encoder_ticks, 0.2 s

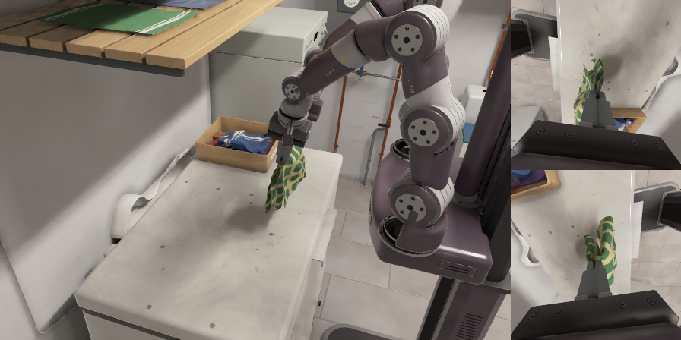R joints -17 10 -4 126 10 36 -81, 386 -63 247, 16 16 -97, -99 0 -17, 2. L joints -20 5 6 120 9 37 -78, 387 50 248, 17 -16 -97, 99 -1 17, 4. Torso joints 737. Base. Camera 167 956 812, 26 -80 -54, -95 -32 2
1851,2163,2003,3483,2161,2461,1125,2,1825,2110,2116,3410,2152,2469,1157,4,737,0,0,2048

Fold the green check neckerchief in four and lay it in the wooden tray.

1851,2163,2003,3483,2161,2462,1125,0,1825,2110,2116,3410,2152,2469,1157,6,737,-1,-62,2048
